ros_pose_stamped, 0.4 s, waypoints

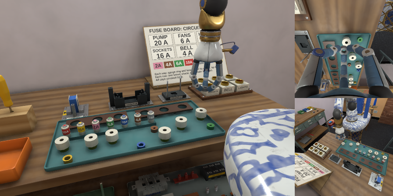R 433 58 122, 0 1 -100, -86 51 0, 18, tips 0 -17 146, 15 8 146, -14 8 146. Base. Camera -110 384 371, 88 -21 -43, -24 -97 -4
pose: {position: {x: 0.4328, y: 0.0580, z: 0.1217}, orientation: {x: -0.496, y: 0.868, z: 0.002, w: 0.001}}
gripper: {position: 0.0179}
thumb: {thumb_x: 0.0000, thumb_y: -0.0173, thumb_z: 0.1462}
index: {index_x: 0.0152, index_y: 0.0082, index_z: 0.1461}
middle: {middle_x: -0.0141, middle_y: 0.0082, middle_z: 0.1463}
base: {forward: 0.0000, left: 0.0000, turn_left: 0.000}

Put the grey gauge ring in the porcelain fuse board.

pose: {position: {x: 0.5679, y: -0.0419, z: 0.1193}, orientation: {x: -0.399, y: 0.917, z: 0.003, w: 0.001}}
gripper: {position: 0.0031}
thumb: {thumb_x: 0.0000, thumb_y: -0.0063, thumb_z: 0.1409}
index: {index_x: 0.0009, index_y: 0.0007, index_z: 0.1380}
middle: {middle_x: -0.0002, middle_y: -0.0002, middle_z: 0.1382}
base: {forward: 0.0001, left: -0.0001, turn_left: 0.000}
